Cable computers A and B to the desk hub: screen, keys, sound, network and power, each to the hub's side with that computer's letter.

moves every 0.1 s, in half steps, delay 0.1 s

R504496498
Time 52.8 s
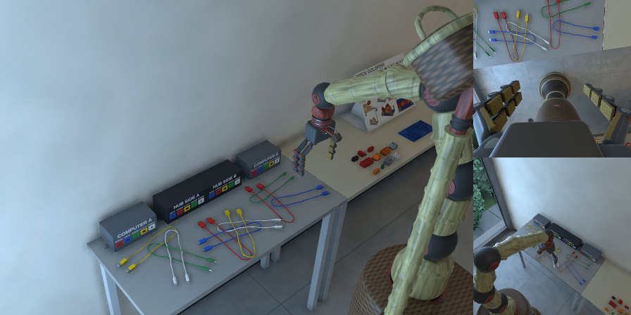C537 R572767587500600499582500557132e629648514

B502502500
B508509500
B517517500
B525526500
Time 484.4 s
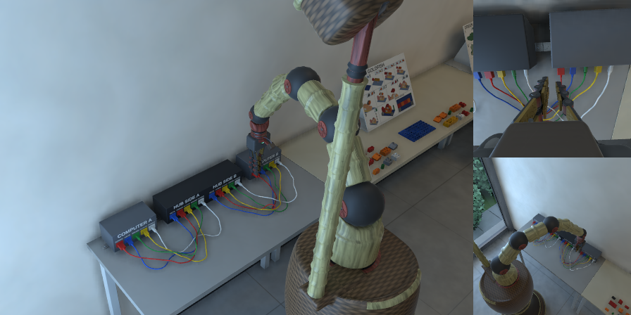C537 R529834665500600500577500564016e555690594

R500476496
R503454492
R514428481
R525420463500500500540
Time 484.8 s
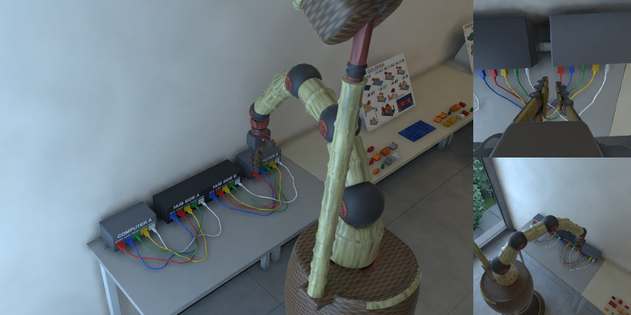C537 R529828665500600501577499564016e556687592

R527428438500500500540
R522444416498500501540
R515468400497500499540
R508480398498500501540
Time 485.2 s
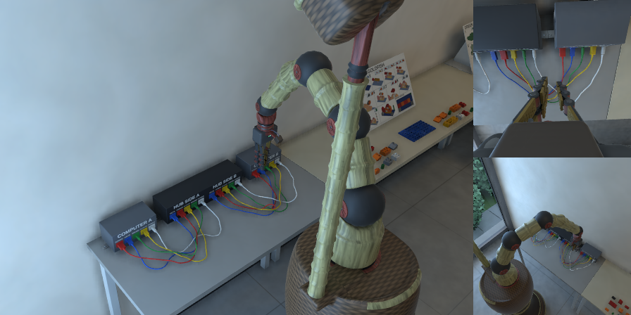C537 R534816652500600501577500564022e560672583

R505492402497500499540
R504492415497498499540
R504492435499498498540
R505494452500500500540
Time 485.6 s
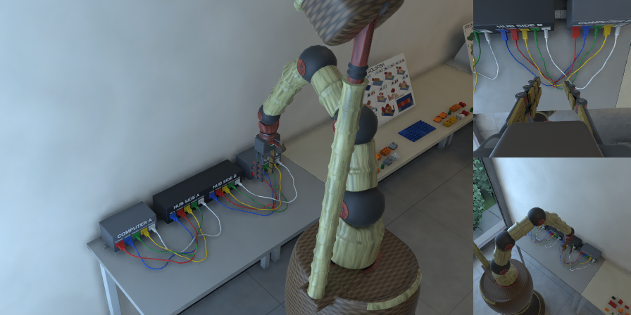C537 R535814633500600500576500565056e561663573

R503496472498500501540
R502498490498500501540
R502498499498500501540
R500498500500500500540
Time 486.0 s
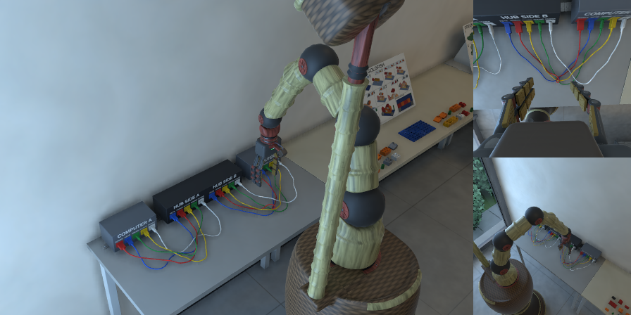C537 R535814629500600500576500564087e561661570

R501496497500500500540
hold
hold
hold
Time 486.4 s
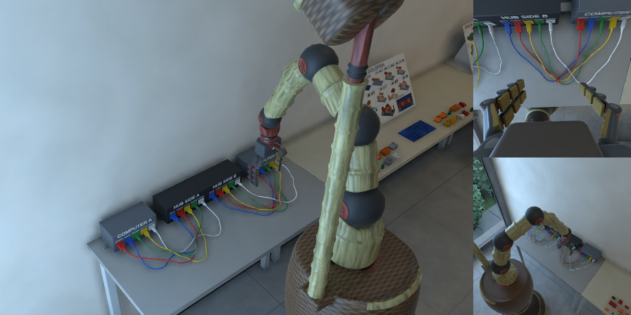C537 R535814629500600500576500564122e561660570

hold
hold
hold
hold
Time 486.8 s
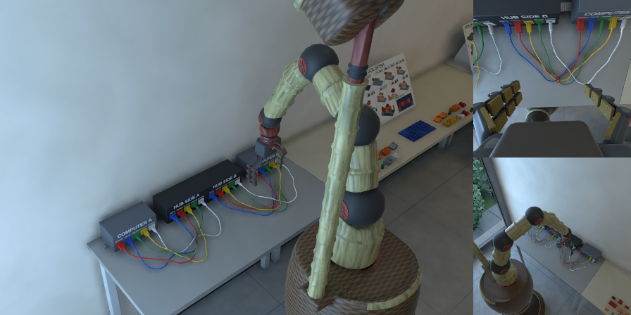C537 R535814629500600500576500564131e561660570

hold
hold
hold
hold
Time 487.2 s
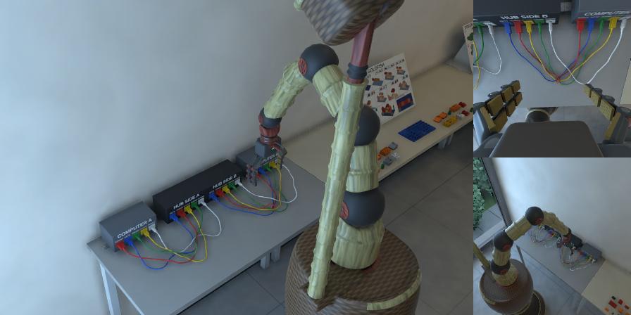C537 R535814629500600500576500564131e561660570

hold
hold
hold
hold
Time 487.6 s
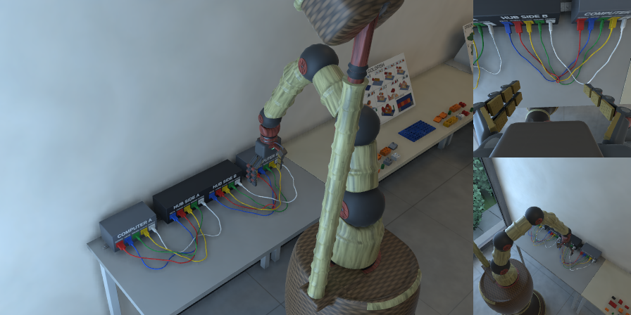C537 R535814629500600500576500564131e561660570

done
